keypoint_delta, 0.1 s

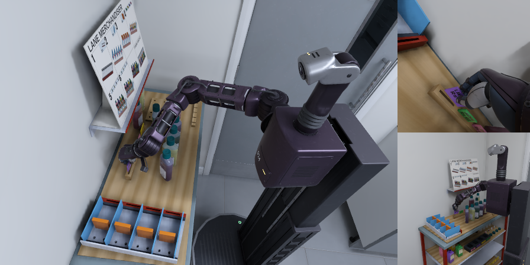R -189 866 604, 2 97 26, -100 0 8, 0, tips 13 33 105, 19 46 105, 5 45 106, -8 34 49, -18 33 44. Base. Camera 954, 9 73 68, 99 -12 0

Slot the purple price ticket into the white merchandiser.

R500496500t501514495i499494498m499493496r500500500l500500500 B500500500
